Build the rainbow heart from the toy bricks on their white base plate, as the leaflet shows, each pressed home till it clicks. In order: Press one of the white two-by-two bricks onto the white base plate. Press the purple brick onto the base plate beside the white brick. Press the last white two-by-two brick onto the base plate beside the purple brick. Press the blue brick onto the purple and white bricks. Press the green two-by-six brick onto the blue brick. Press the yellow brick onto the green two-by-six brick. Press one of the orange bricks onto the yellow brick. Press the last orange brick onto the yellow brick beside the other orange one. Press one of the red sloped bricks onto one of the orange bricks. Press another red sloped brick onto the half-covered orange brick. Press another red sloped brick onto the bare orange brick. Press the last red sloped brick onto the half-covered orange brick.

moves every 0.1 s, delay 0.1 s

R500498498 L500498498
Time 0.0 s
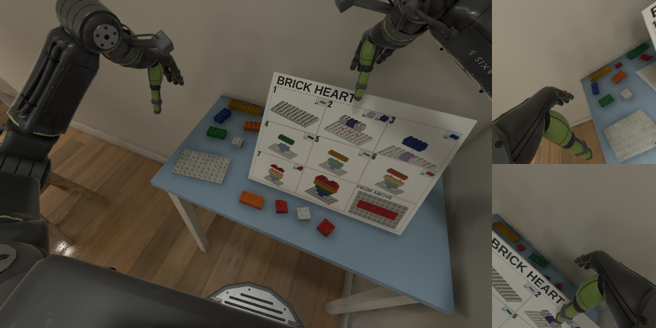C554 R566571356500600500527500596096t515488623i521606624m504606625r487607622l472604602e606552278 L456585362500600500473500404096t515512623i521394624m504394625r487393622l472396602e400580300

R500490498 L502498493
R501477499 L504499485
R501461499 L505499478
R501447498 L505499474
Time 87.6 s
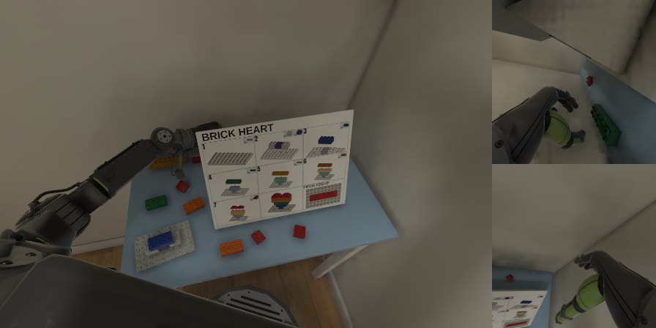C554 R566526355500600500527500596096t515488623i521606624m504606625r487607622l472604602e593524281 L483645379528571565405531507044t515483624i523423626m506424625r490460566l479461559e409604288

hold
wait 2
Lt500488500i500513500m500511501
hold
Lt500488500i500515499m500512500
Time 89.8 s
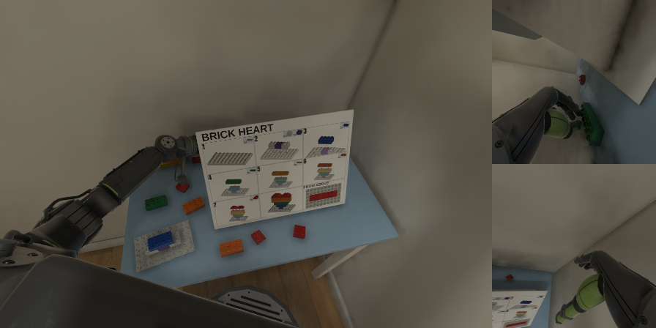C554 R566526355500600500527500596096t515488623i521606624m504606625r487607622l472604602e593524281 L483654379528571565405531507004t515463625i524443625m506444625r490460566l478461560e414609286

L500503499
L500502495t501501500
L500502489
L499502484t502502500e489499491
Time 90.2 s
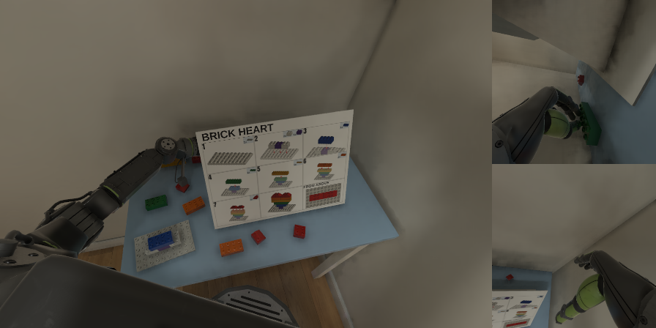C554 R566526355500600500527500596096t515488623i521606624m504606625r487607622l472604602e593524281 L483654377528570565405531507003t513462624i524443625m506444625r490460566l478461560e413609285

L498502480e487498490
L498502479e488499489
L498502480t503502501
L498502481
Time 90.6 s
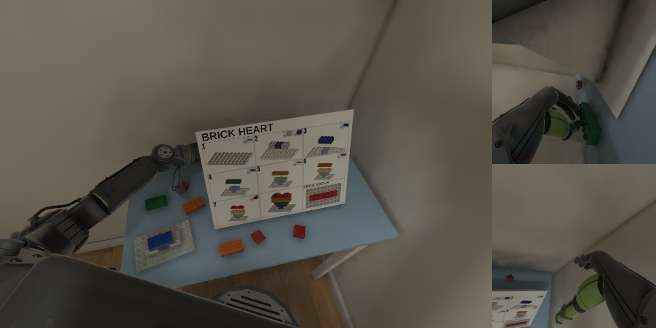C554 R566526355500600500527500596096t515488623i521606624m504606625r487607622l472604602e593524282 L482654369528570565405531507004t513462624i524443625m506444625r490460566l478461560e407608280

L498502482t504503501
L494502484
L485502487
L478502490t504503501
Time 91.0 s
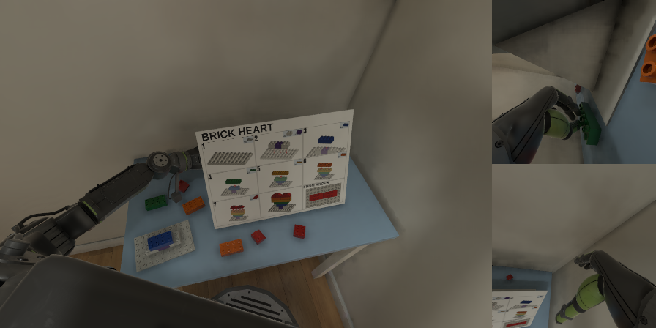C554 R566526356500600500527500596096t515488623i521606624m504606625r487607622l472604602e593524282 L479654364528570565405531507003t514462624i524443625m506444625r490460566l478461560e402607275

L474502491t504504501i499501500
L473502491
L472502490t504505502
L472502490e489494487
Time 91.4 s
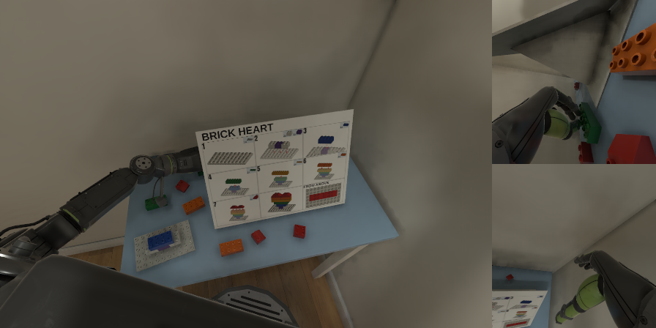C554 R566526356500600500527500596096t515488623i521606624m504606625r487607622l472604602e593524282 L467654360528570565405531507003t514461624i523443626m506444625r490460566l478461560e398606269

L473502490e489494488
L472502491t505506501e491495488
L473502491t505507501i501501499e492496488
L473502490t505507502e492495488
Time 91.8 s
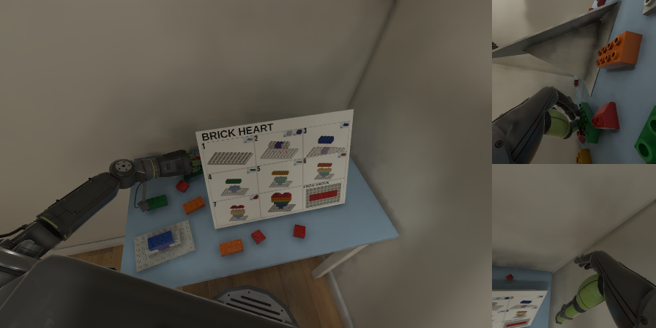C554 R566526356500600500527500596096t515488623i521606624m504606625r487607622l472604602e593524282 L456654357528570565405532507003t515461624i523444625m506444625r490460566l478461560e393603264

L473502490t504507502e493495488
L472503489t504507502e493495488
L473503488t504508502
L473503488
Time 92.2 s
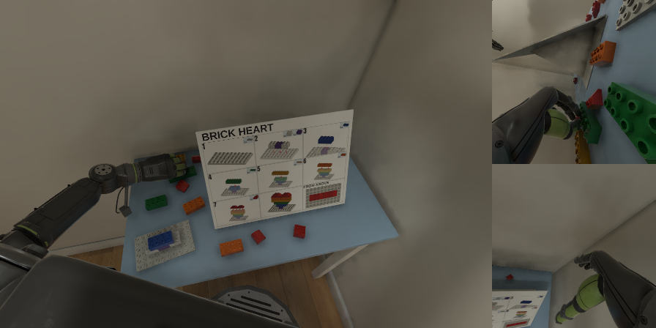C553 R567526356500600500527500596096t515488623i521606624m504606625r487607622l472604602e593524282 L444654353528570565405532507003t515461624i524444625m506444625r490460566l478461560e390601258

L474503487i500499501
L474503486t504509503
L474503486
L476503487
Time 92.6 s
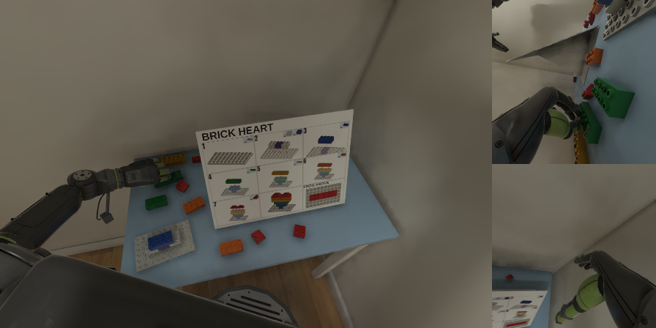C553 R567526356500600500527500596096t515488623i521606624m504606625r487607622l472604602e593524282 L433654348528570565405532507003t515462624i524443626m506444625r490460566l478461560e387599253

L479503488t504510502e495494492
L485503491e496495495
L493503495e499499498
L498500497e499498499
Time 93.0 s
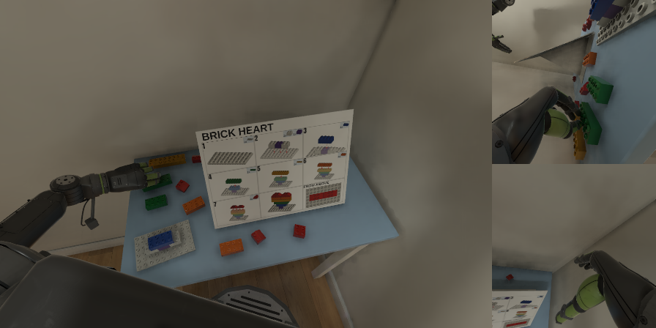C553 R567526356500600500527500596096t515488623i521606624m504606625r487607622l472604602e593524282 L427654346528570565405532507004t515463625i524443626m506444625r490460566l478461560e386597251

L499495498i499500500e497495499
L499486498e494491498
L500477498e491486497
L502478499t498497499i501500500e492487498
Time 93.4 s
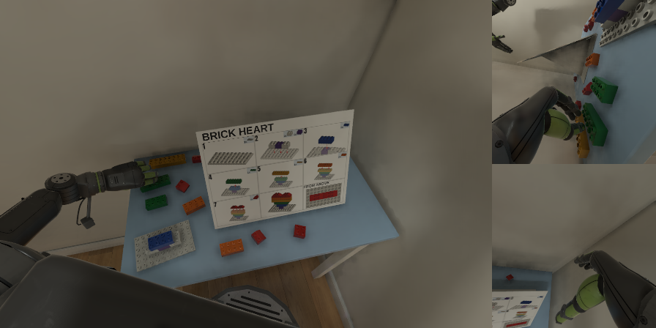C554 R567526356500600500527500596096t515488623i521606624m504606625r487607622l472604602e593524282 L426649345528571565405531507013t519471626i523443626m506444625r490460566l478461560e383593249

L502488499t497493498i501500500
Lt497493498
hold
hold
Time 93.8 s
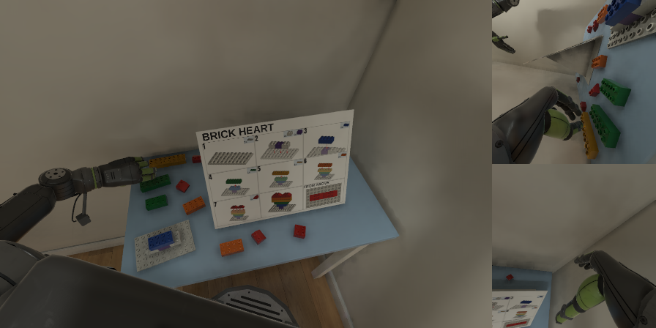C554 R567526356500600500527500596096t515488623i521606624m504606625r487607622l472604602e593524282 L426646345528571565405531507006t516464624i524443626m506444625r490460566l478461560e382591249

hold
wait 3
L502498499
L504498499499500499500
L506497499497500499500
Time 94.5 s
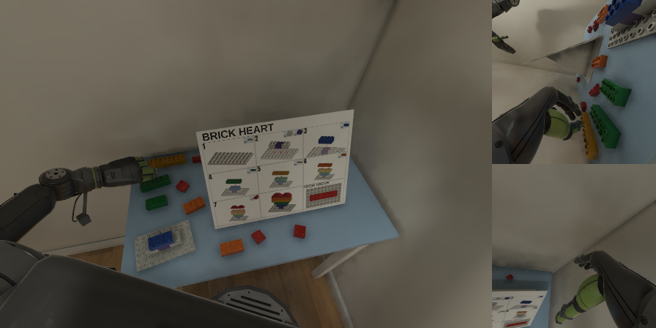C554 R567526356500600500527500596096t515488623i521606624m504606625r487607622l472604602e593524282 L427646345528571564405532507006t515464624i524443626m506444625r490460566l478461560e382592249

L508495499496501499500e501501504
L510494500494501498500e502503505
L512494500493501497500e502503507
L513493499492501498500e502502507
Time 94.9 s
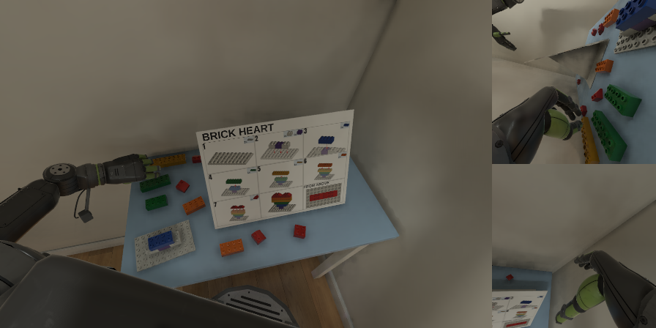C554 R567526356500600500527500596096t515488623i521606624m504606625r487607622l472604602e593524282 L431645345531576557407535505006t515464624i524443626m506444625r490460566l478461560e383592251

L515492499491500498500e502501508
L516492499490500498500e502501509
L516491499489500498500e502502511
L517489499488499498500e502502511
